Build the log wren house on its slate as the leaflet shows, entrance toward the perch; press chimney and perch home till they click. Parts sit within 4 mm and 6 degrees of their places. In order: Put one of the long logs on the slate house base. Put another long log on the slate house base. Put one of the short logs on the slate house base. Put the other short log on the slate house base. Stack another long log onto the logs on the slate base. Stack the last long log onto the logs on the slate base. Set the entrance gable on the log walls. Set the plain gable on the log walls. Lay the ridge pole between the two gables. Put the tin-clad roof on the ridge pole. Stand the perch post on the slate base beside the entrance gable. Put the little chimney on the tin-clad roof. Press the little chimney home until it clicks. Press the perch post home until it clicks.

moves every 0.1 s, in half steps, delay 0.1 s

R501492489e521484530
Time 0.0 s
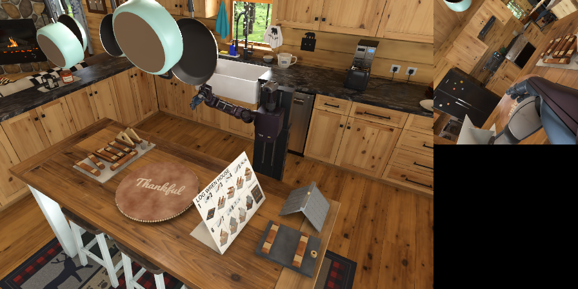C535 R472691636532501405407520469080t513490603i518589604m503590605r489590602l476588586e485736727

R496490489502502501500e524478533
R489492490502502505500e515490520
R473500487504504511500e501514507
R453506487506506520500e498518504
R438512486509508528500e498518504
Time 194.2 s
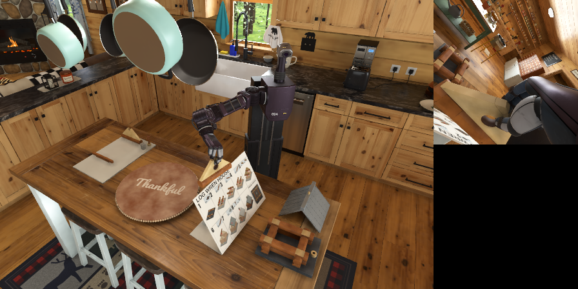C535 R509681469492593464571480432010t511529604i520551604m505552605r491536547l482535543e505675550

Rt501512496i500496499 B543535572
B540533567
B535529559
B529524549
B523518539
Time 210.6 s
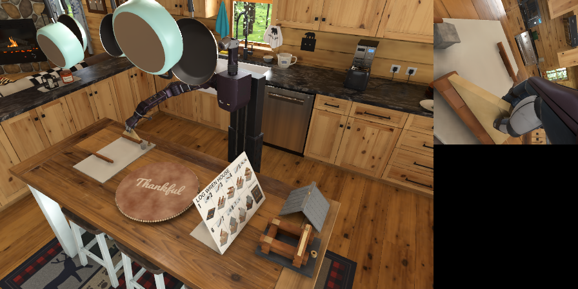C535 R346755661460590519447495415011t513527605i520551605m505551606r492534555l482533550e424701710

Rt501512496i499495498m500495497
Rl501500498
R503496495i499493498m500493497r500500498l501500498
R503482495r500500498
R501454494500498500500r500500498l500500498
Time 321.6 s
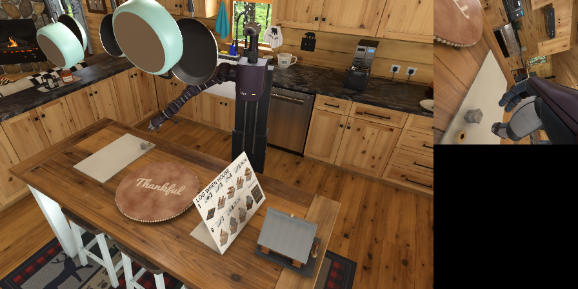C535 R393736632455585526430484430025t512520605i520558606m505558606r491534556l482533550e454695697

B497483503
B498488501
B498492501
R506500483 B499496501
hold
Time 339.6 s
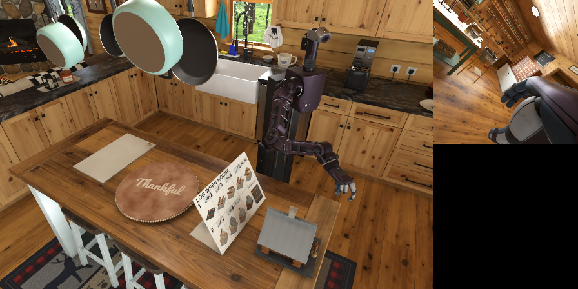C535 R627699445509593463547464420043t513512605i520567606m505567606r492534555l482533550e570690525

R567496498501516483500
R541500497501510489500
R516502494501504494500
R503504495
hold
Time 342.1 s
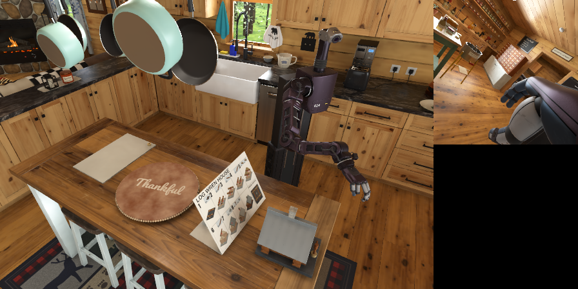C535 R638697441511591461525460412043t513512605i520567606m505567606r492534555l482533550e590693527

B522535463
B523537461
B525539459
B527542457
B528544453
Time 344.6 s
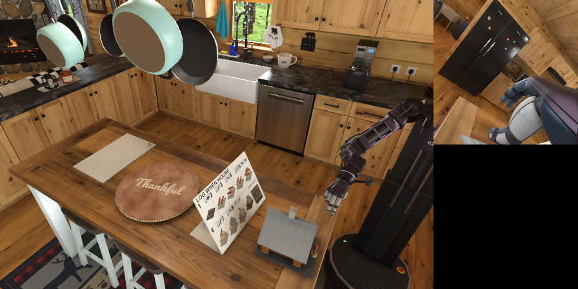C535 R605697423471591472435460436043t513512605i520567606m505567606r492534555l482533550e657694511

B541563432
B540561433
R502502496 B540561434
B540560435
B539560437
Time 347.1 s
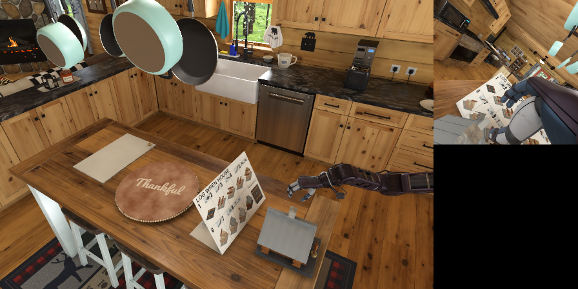C535 R576698443460592505409460512043t513512605i520567606m505567606r492534555l482533550e675694453

B506510489
B504507493
B502504496
hold
hold
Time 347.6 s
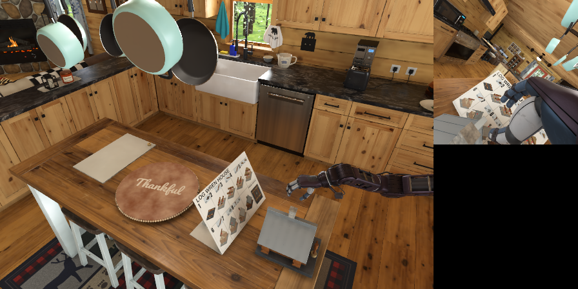C535 R576698445460592506410460515043t513512605i520567606m505567606r492534555l482533550e675694452

hold
hold
hold
Rt504502500i500503500
Rt525515499i501516498m500510501r500499506l501499502
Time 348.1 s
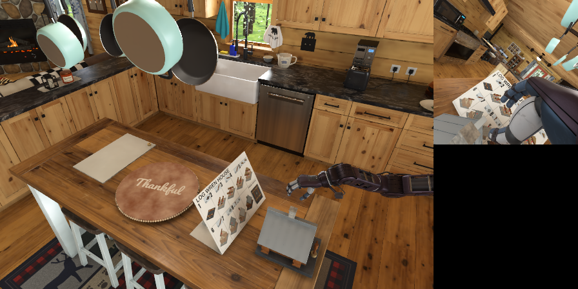C535 R576698445460592506410460515043t513512605i520567606m505567606r492534555l482533550e675694451

Rt542534488i502536490m500529500r499507528l500498512
Rt541551473i502543482m499547491r496542545l494517534
Rt517557462i501533481m498548480r494579526l484554531
Rt491548466i500516488m498532481r495580497l483566511
Rt488526480i500507493m499515488r496550480l487551490
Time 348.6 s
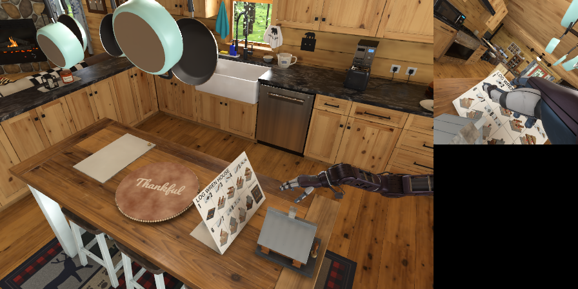C535 R576698445460592506410460515035t561569575i522614588m504619594r487590601l472564589e675694451

Rt496507494i499500500m500504497r499514490
Rt499494506i494482514m500483512r500497502l498505496
Rt495482512i491454523m499442517r502463517l502483510
Rt484471511i494432517m501416491r504427502l510452509
Rt474464501i498441506m502432465r505426471l516437484
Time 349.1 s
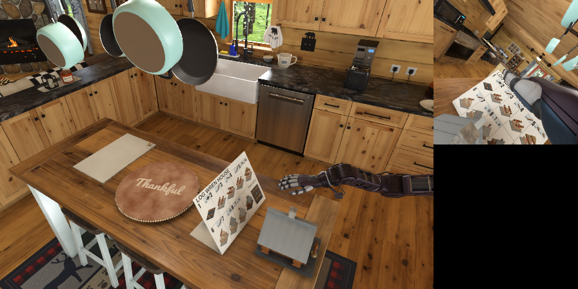C535 R576698445460592506410460515001t547575572i515588604m502589605r486597598l466589582e675694451

Rt474468494i501464497m504466459r505453459l513453466
Rt483479496l509481468
Rt491491496i500496499
Rt497498498i500501500r500499495l501500495
R502512496t499499499i500501500r500500496l500500498
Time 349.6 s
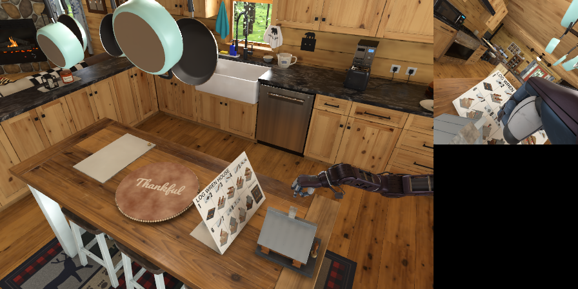C535 R576698445460592506410460515000t519538569i514541605m506537563r492534560l481532552e675694451

R500538491t499499499i500499500
R501558485
R502562481502502501500r500500499
R503544484
R505524489
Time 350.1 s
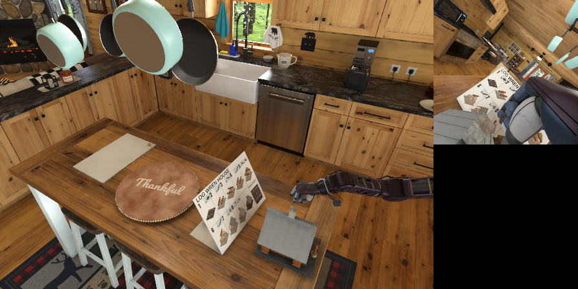C535 R575709442460591507410460515000t518537568i514540605m506536563r492534556l481532550e677699448

hold
hold
hold
hold
R502496496
R504494495
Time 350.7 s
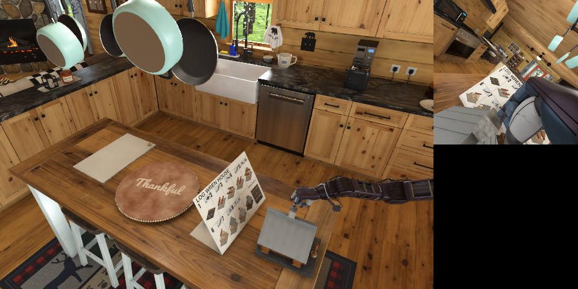C535 R576711442460591507410459516000t518537568i514540605m506536563r492534555l481532550e678700448

R505494494
R507494494
hold
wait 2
R502500496
R501504498
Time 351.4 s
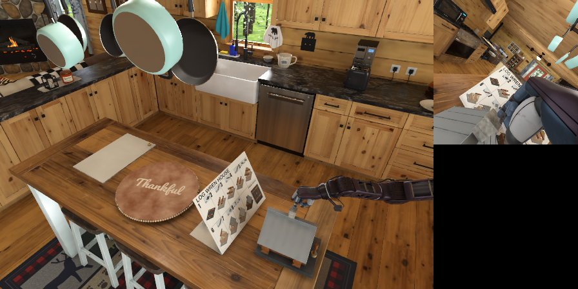C535 R576710441460591507410459516000t518537568i514540605m506536563r492534555l481532550e678700448

R501508498
R499512497
R499514497
R499514497
R501514498
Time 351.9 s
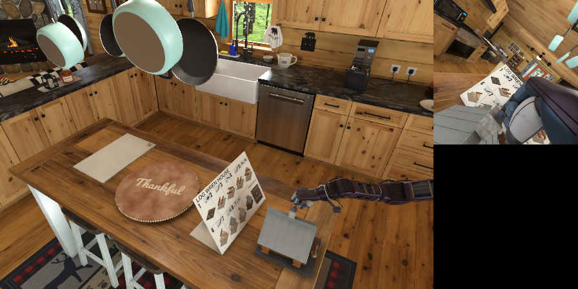C535 R576712441460591507410459516000t518537568i514541605m506536563r492534555l481532550e678701448

R499520497
R496526498
R496528500499500497500i500497499
R496528500
hold
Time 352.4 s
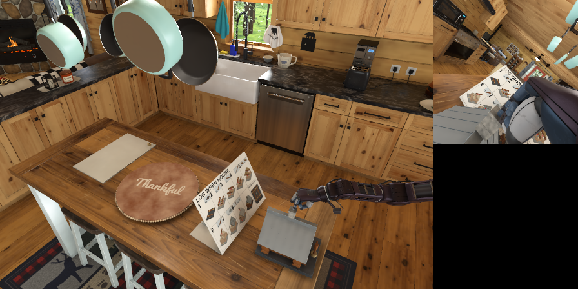C535 R576713441458590507411457516000t518537568i514542605m506536563r492534555l481532550e678701447

Ri501496499
R493528501
hold
R496522500
R498508499
R499496497i500496499
R502482496
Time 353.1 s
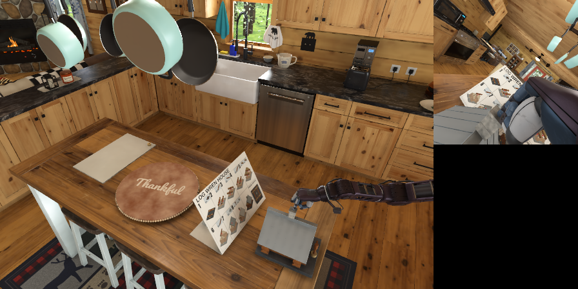C535 R576713441459591507410458516000t518537568i515541605m506536563r492534555l481532550e678701448

R504478495
R507480494i500499500
Ri500501501
Ri500502501
hold
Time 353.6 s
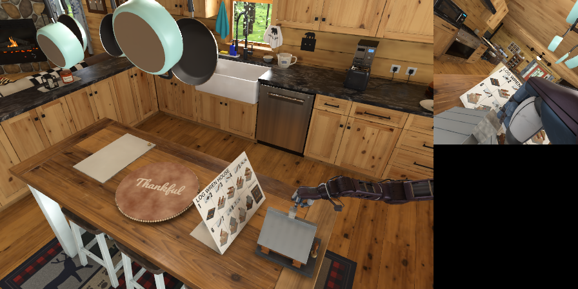C535 R577710441460591507410459516000t518537568i515539604m506536563r492534555l481532550e678700448

hold
hold
R521500488501502503500
R544504477503504504500
R571506463502506505500
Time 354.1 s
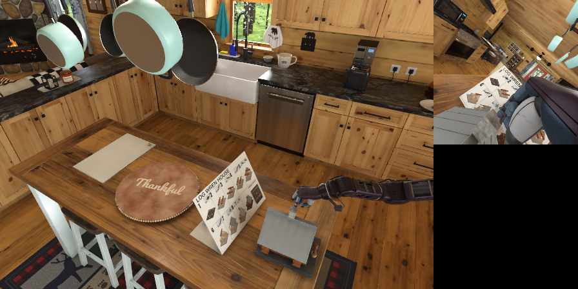C535 R578710440460591507410459516000t518537568i515540605m506536563r492534555l481532550e679701448

R592510451501510507500
R602512444502512510500
R602512442503512508500e570550487
R600512443503510508500
R596516446503510508500
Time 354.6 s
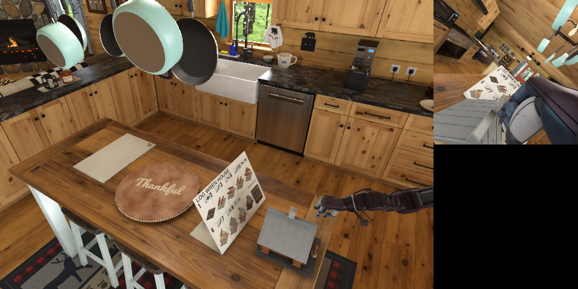C535 R601712428454588513415452523000t518537568i515540605m506536563r492534555l481532550e697715445

R579534455502508505500
R555552468501506503500
R526572483
R510588494
R502594496500500500500e537510491
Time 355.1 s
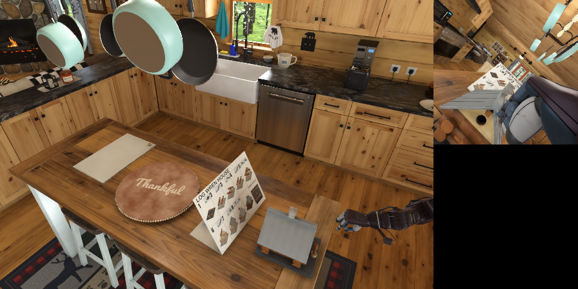C535 R615724421451586516418449527000t518537568i515540605m506536563r492534555l481532550e712723440

R499592497e528508491
R493582501
R487570505
R472548513
R462528520
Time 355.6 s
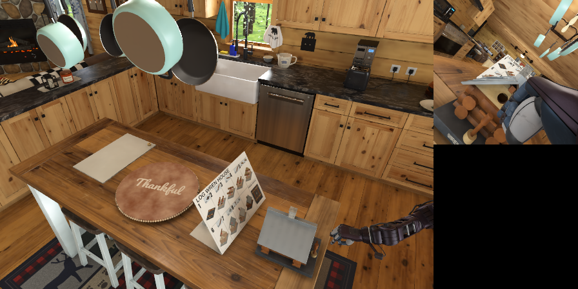C535 R614745421451586516418449527000t518537568i515540605m506536563r492534555l481532550e715724437

R463514518
R473508514
R486502507
hold
hold
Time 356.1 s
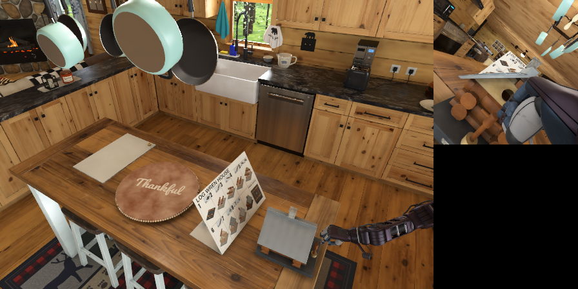C535 R607748425451586516418449527000t518537568i515540605m506536563r492534555l481532550e710723437

R502500496
hold
R498502499
R493506501
R488508503
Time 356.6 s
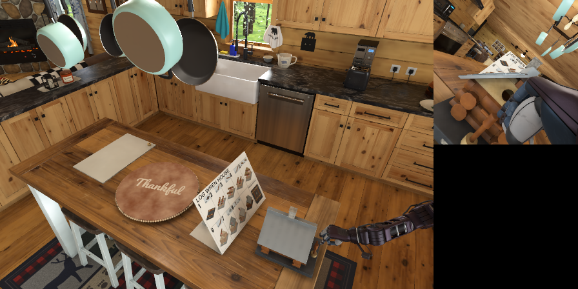C535 R606749426451586516419449527000t518537568i515540605m506536563r492534555l481532550e710723437

R487510505
R489510504
R493510501
R496512498
R497514496
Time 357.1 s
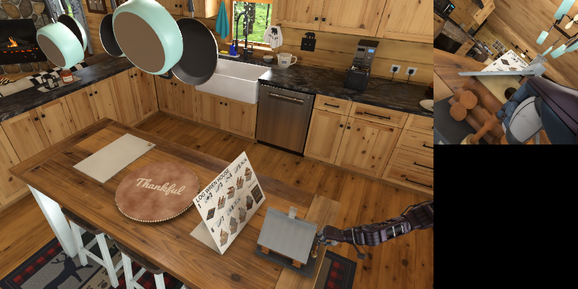C535 R603751427451586516419448527000t518537568i515540605m506536563r492534555l481532550e708723436

R499516497
R498520499
R496524500i500498499
R495528502501500498500
R495530502i500496499
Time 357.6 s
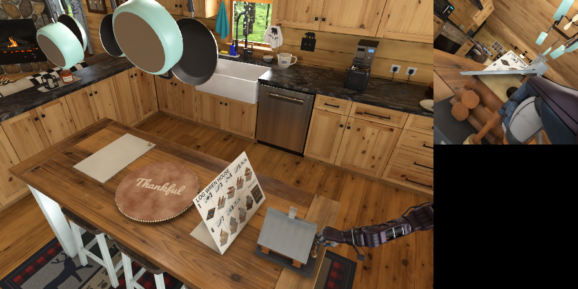C535 R603752426449585516419447526000t518537568i514546606m506536563r492534555l481532550e708723435

hold
Ri501492498
hold
Ri501490497
Ri502489497
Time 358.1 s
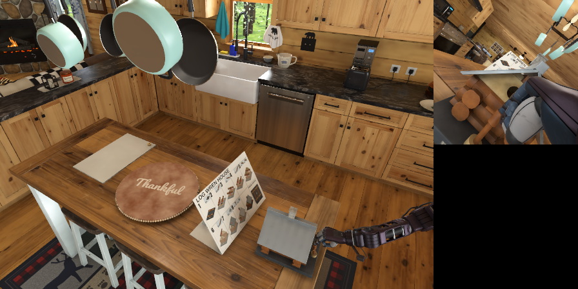C535 R603753426449584516420446526000t518537568i513547607m506536563r492534555l481532550e708723434

R497528501i502489497
Ri502488496
R497530501i502487496
Ri502486495
hold
Ri503485495
Ri503484494
R500520500i503483494e501498507
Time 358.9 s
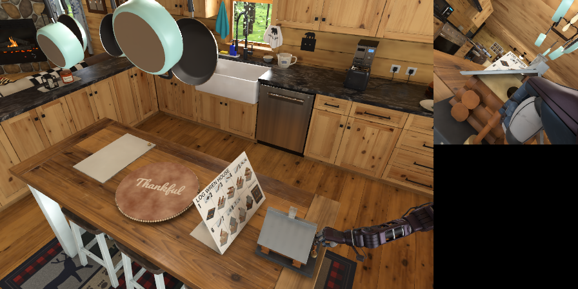C535 R603752426448584516420446526000t518537568i514546606m506536563r492534555l481532550e708723434

R503504499i502482493
R511490496i502482493
R523478493i503486494
R525476490
R515482492i500501500
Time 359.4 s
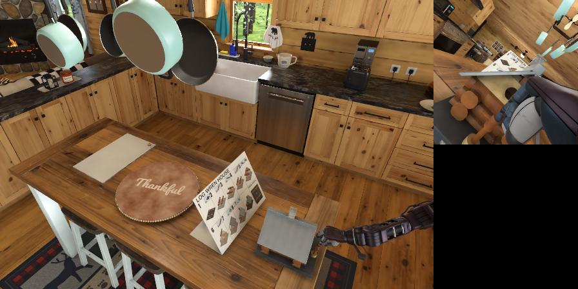C535 R605749426451585516419448526000t518536568i516533602m506536563r492534555l481532550e710723437

R507494494i499505502
Ri499507503
Ri499505502
Ri500503501
Ri500501500
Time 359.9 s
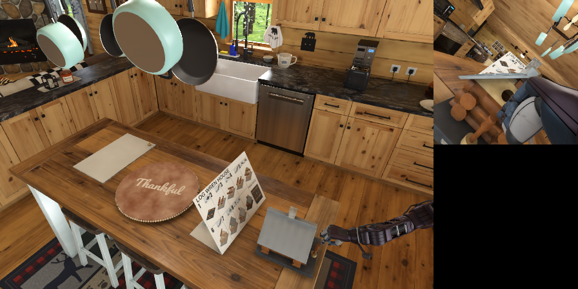C535 R607748425451586516419448526000t518537568i515539604m506536563r492534555l481532550e711723437

R499500497
R498502499
hold
Ri500501500
hold
Ri500501500
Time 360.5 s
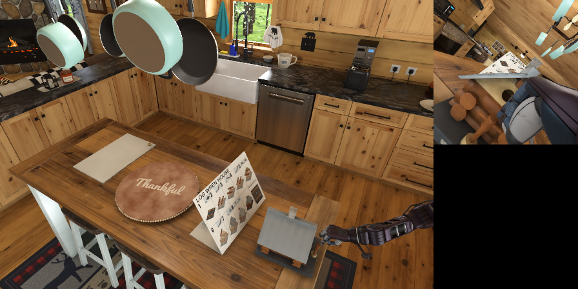C535 R606748425451586516419448526000t518537568i515538604m506536563r492534555l481532550e710723437

R502500496i500501500
R510508489
R517518484i499500500
R515524487
R505526494i500501501
R496518498i500502501
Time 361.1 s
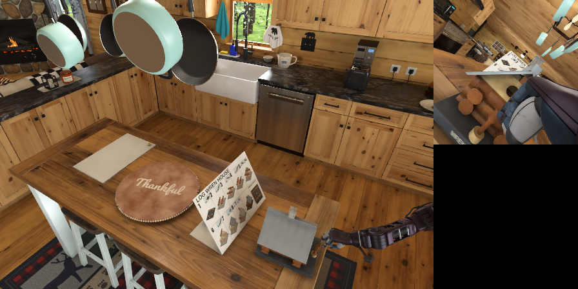C535 R609753423451586516419448526000t518537568i515538604m506536563r492534555l481532550e713724435

R492506503
R491500505
R491500505
R501500498
R507496494
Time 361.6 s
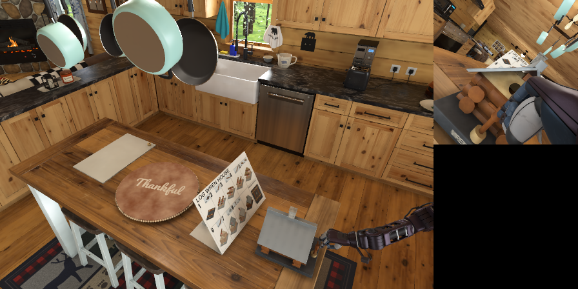C535 R607754425451586516419448526000t518537568i515540605m506536563r492534555l481532550e711724435

R504478497
R493464506
R492470507e488490521
hold
hold
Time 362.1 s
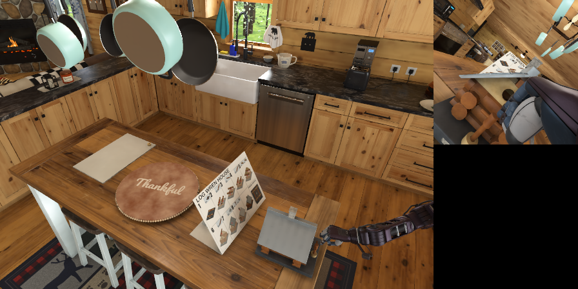C535 R607748425451586516419448526000t518537568i515540605m506536563r492534555l481532550e710723438

hold
R494502499
R488506503
R485508504
R485510504
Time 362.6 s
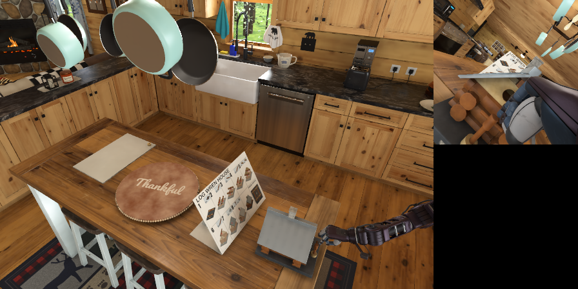C535 R605749426451586516419448526000t518537568i515540605m506536563r492534555l481532550e709723437

R490510502
R496512500
R498514499
R499514497
R498516499
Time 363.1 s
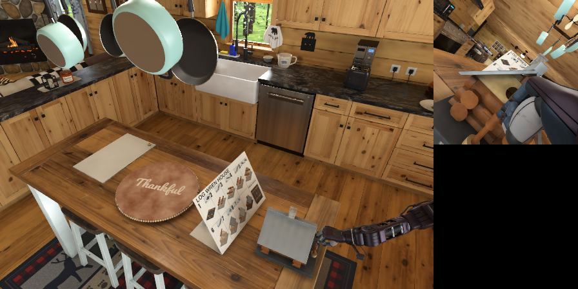C535 R603752427450585516419448526000t518537568i515541605m506536563r492534555l481532550e708723436

R498520499i500499500
R496524500
R496528500i500496499
R496528500i500495499
hold
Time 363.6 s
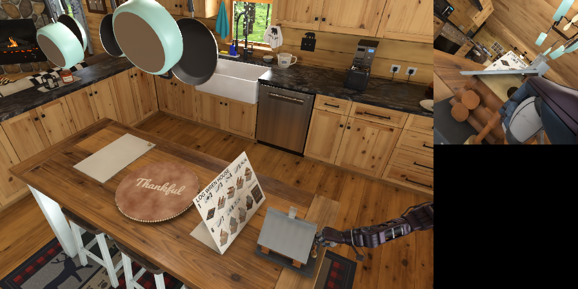C535 R603752426449584516420446526000t518537568i513547606m506536563r492534555l481532550e707723435

hold
Ri501491498
Ri501490497
R499516502i502489497
R503500499i502490497
R511488496i502489496
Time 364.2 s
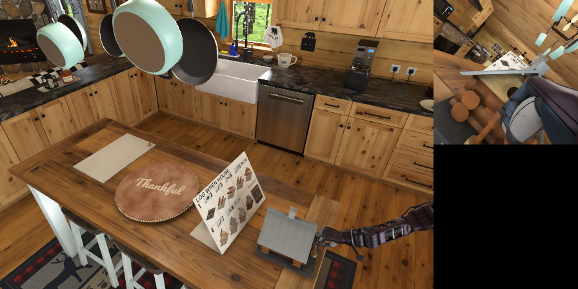C535 R603752426449585516420447526000t518537568i514544606m506536563r492534555l481532550e707723435

R521478492i502489496
R525476490
Ri499500500
R507494494i499503501
Ri499504502
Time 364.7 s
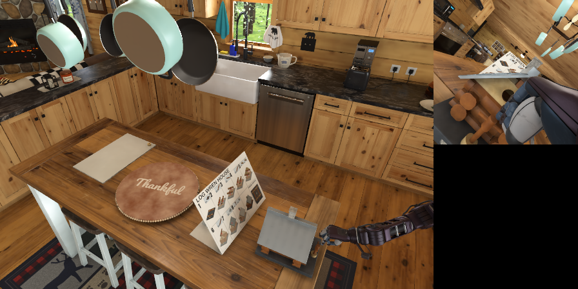C535 R607748425451585516419448526000t518537568i515536603m506536563r492534555l481532550e710723437

hold
R498500499i500502501
R493502501
R487504505i500501500
R483506508
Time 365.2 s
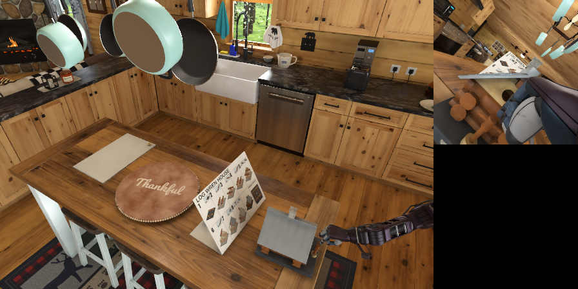C535 R606748426451585516419448526000t518537568i515540605m506536563r492534555l481532550e709723437

R481506507
R488508503
R494510499
R499512497i500501501
R499512497
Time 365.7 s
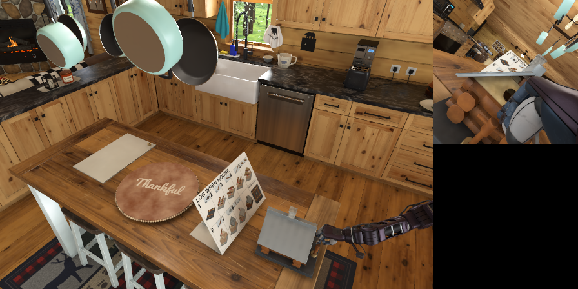C535 R602751427451586516419448526000t518537568i515538604m506536563r492534555l481532550e707723436

R498512499
R498512499
R498512499
R498514499i499500500e495498502
R498512499
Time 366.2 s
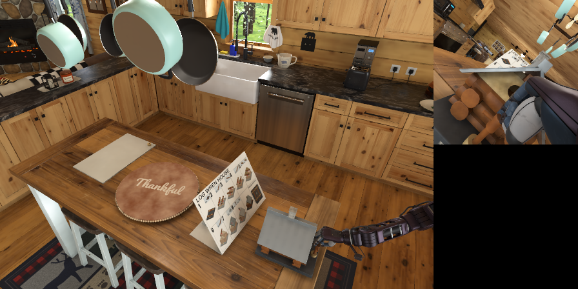C535 R602754427451586516419448526000t518537568i515540605m506536563r492534555l481532550e707723435

R498512499
hold
hold
hold
R501488498i500498499
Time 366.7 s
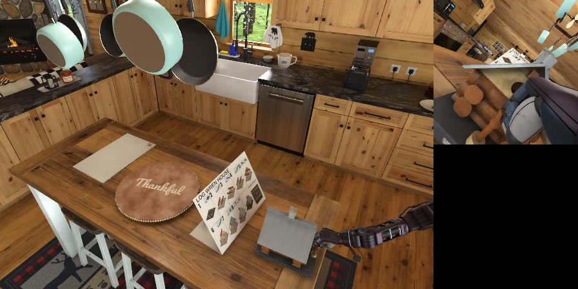C535 R601756427451586516419448526000t518537568i514541605m506536563r492534555l481532550e706723435

R505476498t499500500
R507468494500500500500
R512468494i500499500
R520474490i500499500
R528482487
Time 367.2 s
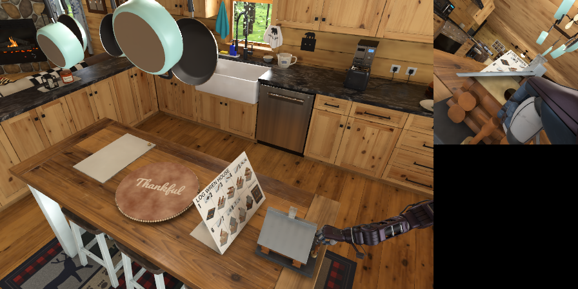C535 R604749427451586516419448527000t517537568i515539604m506536563r492534555l481532550e708723437

R521492488t501500500i500501500
hold
hold
hold
Ri500501501
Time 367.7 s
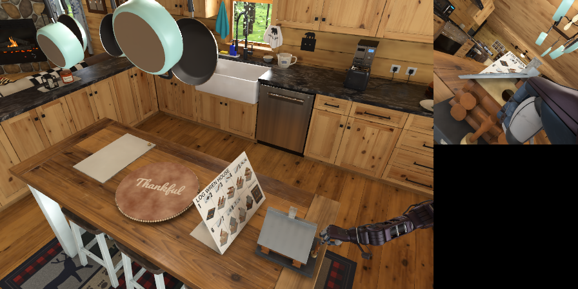C535 R606748425451586516419448527000t518537567i515538604m506536563r492534555l481532550e710723437

R504500497
R512508493
R519518487
R515524487
R505526494
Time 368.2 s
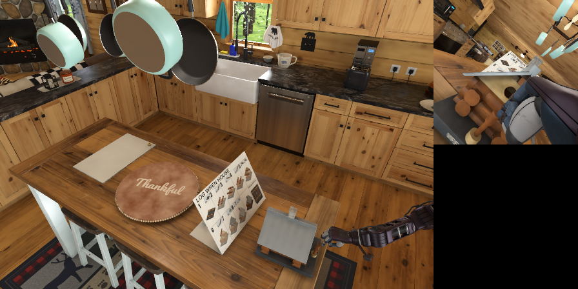C535 R609751424451586516419448527000t518537567i515540604m506536563r492534555l481532550e713724435

R496516498
R492506503
R489500504
R492500503
R501500498
